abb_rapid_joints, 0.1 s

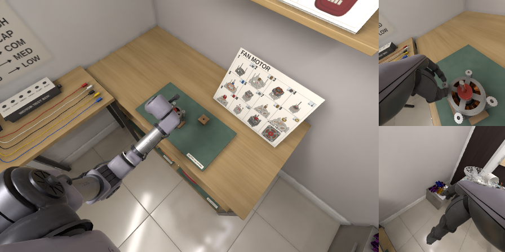R joints -3 7 135 -22 -100 66, 402 -362 247, 31 13 -94, 38 -92 0, 96, tips 15 -12 123, 26 105 124, 5 106 125, -16 106 122, -40 102 103. L joints 2 16 100 -16 -90 90, 446 447 103, 20 -10 -97, -6 -99 8, 6, tips 14 -32 123, 22 -61 124, 5 -45 63, -12 -41 56, -28 -39 52. Torso joints 480. Base. Head 43 63. Camera 206 43 833, 33 31 -89, 68 -73 0
T_ROB_R: MoveAbsJ [-2.9,6.8,134.6,-21.5,-100.1,66.5], vmax, fine, tool0;
T_ROB_R: g_MoveTo 96.0;
T_ROB_R: Set_thumb [15.0,-12.0,123.1];
T_ROB_R: Set_index [25.9,105.4,124.4];
T_ROB_R: Set_middle [5.0,106.2,125.3];
T_ROB_R: Set_ring [-16.1,106.2,121.7];
T_ROB_R: Set_little [-39.7,102.0,103.2];
T_ROB_L: MoveAbsJ [2.0,15.6,100.0,-16.2,-89.8,90.5], vmax, fine, tool0;
T_ROB_L: g_MoveTo 6.1;
T_ROB_L: Set_thumb [13.9,-31.9,123.3];
T_ROB_L: Set_index [21.7,-61.0,124.2];
T_ROB_L: Set_middle [5.0,-45.0,63.2];
T_ROB_L: Set_ring [-11.6,-41.4,56.0];
T_ROB_L: Set_little [-27.5,-39.2,51.8];
Set_torso [480.4];
Set_base [0.0,0.0,0.0];
Set_head [43.2,63.1];

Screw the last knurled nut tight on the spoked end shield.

T_ROB_R: MoveAbsJ [-3.0,6.8,134.6,-21.4,-100.1,66.5], vmax, fine, tool0;
T_ROB_L: MoveAbsJ [9.9,10.3,90.7,-25.0,-102.1,109.2], vmax, fine, tool0;
T_ROB_L: g_MoveTo 7.3;
T_ROB_L: Set_thumb [14.9,-29.9,124.3];
T_ROB_L: Set_index [21.7,-64.0,125.2];
T_ROB_L: Set_middle [5.0,-43.0,74.2];
T_ROB_L: Set_ring [-11.6,-40.4,66.0];
T_ROB_L: Set_little [-27.5,-37.2,59.8];
